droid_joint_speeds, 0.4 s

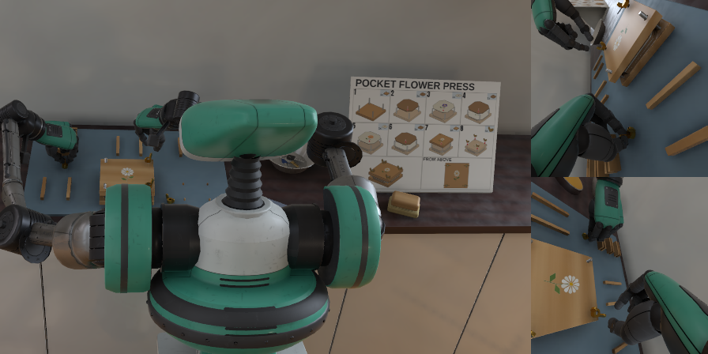R joints 111 8 -93 81 60 -55 28, 622 141 103, 30 -11 -95, 62 78 10, 6, tips 15 32 124, 16 62 125, 7 43 74, -10 40 66, -22 38 59. L joints 61 41 -13 65 82 -85 -93, 658 354 26, 39 -3 -92, -10 99 -8, 0, tips 15 -41 124, 16 -53 125, 6 -44 67, -10 -40 60, -21 -40 54. Torso joints 127. Base. Camera -918 218 1184, 78 -19 -60, -15 -98 12

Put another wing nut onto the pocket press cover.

[-0.06, 0.22, 0.04, 0.21, 0.18, 0.23, -0.48, 0.92, 0.000, 0.000, 0.000, 0.000, 0.000, 0.000, 0.000, 0.000, 0.000, 0.000, 0.000, 0.000, 0.000, 0.000, 0.000, -0.03, 0.04, 0.02, 0.36, -0.07, 0.00, 0.56, 1.00, 0.000, 0.000, 0.000, 0.000, 0.000, 0.000, 0.000, 0.000, -0.007, -0.002, -0.004, -0.007, -0.001, -0.003, -0.007, 0.000, 0.000, 0.000, 0.000]
